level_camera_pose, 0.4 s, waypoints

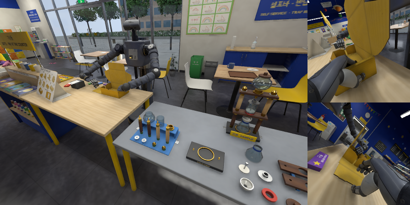R -695 579 1393, 49 82 -30, 70 -57 -42, 48, tips 15 16 125, 21 78 125, 4 80 125, -12 80 122, -27 82 110. L -328 578 1212, 2 85 52, 77 32 -55, 1, tips 26 -42 122, 24 -60 126, 4 -56 123, -12 -55 120, -28 -57 109. Base. Camera 1394, -2 51 86, 100 4 0
R326645598549582470570443458048t500500500i500500500m500500500r500500500l500500500 L418645553502585552577532445001t500500500i500500500m500500500r500500500l500500500 B500500500

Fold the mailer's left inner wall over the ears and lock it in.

R326645598550582471570442458050t500498500i500502500m500499500 L418646553501584554576534445000t494479490i495521490m501505497r500501500
